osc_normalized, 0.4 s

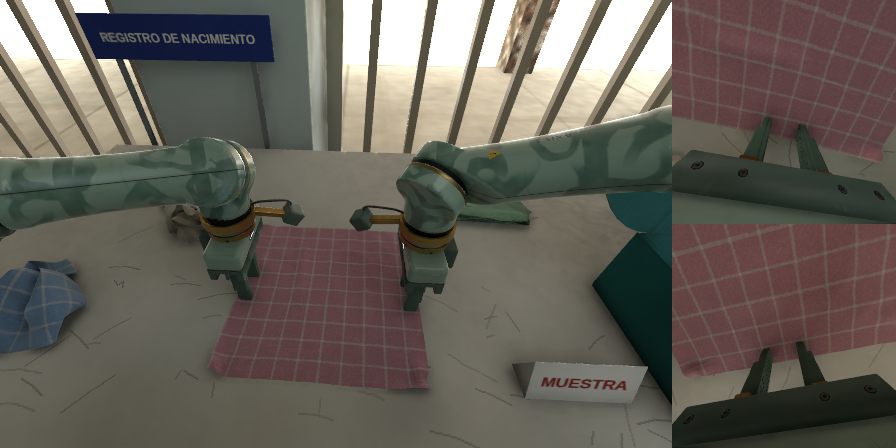R 522 -96 13, 0 0 -100, 100 0 0, 35. L 530 162 13, 0 0 -100, -100 1 0, 35. Base. Head 3 42. Camera 220 4 425, 74 4 -67, 5 -100 0

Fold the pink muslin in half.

[0.000, 0.000, 0.000, 0.000, 0.000, 0.000, 0.52, 0.000, -0.001, -0.001, 0.000, 0.000, 0.000, 0.52, 0.000, 0.000, 0.000, 0.000, 0.000]
